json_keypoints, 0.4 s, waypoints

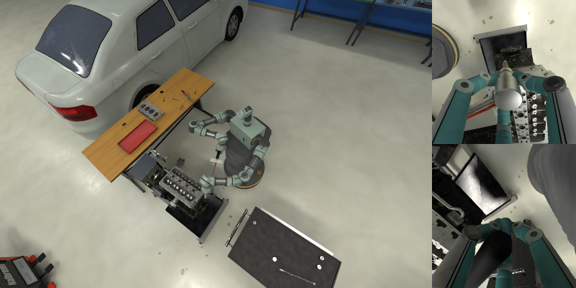R 319 -49 970, 22 -2 -98, -58 80 -14, 2, tips 0 -7 148, 2 7 147, 12 -5 138. L 646 192 1029, 13 6 -99, 80 58 14, 14, tips 0 22 145, 11 -7 145, -9 -6 145. Base. Camera 738 614 2515, -26 -43 -87, -77 63 -9
{"right": {"points": [293.2, -46.8, 1086.7, 325.5, -58.1, 971.1, 312.6, -40.2, 967.9], "thumb": [0.0, -7.1, 148.3], "index": [1.7, 7.2, 147.4], "middle": [12.1, -4.7, 137.6]}, "left": {"points": [630.2, 185.6, 1147.4, 659.7, 202.4, 1031.0, 632.3, 182.5, 1026.2], "thumb": [0.0, 21.7, 145.0], "index": [11.2, -7.4, 144.6], "middle": [-8.5, -5.5, 145.2]}, "base": [0.0, 0.0, 0.000]}

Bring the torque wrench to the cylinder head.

{"right": {"points": [293.2, -47.0, 1087.9, 325.0, -57.4, 972.3, 313.4, -41.3, 969.4], "thumb": [0.0, -2.1, 146.3], "index": [1.3, 1.0, 145.5], "middle": [-0.2, 0.0, 145.7]}, "left": {"points": [630.5, 185.5, 1148.1, 665.6, 206.4, 1032.9, 628.4, 179.3, 1026.0], "thumb": [-2.0, -10.3, 124.0], "index": [-19.8, 16.7, 113.6], "middle": [22.4, 15.5, 116.6]}, "base": [-0.7, -66.5, -0.025]}
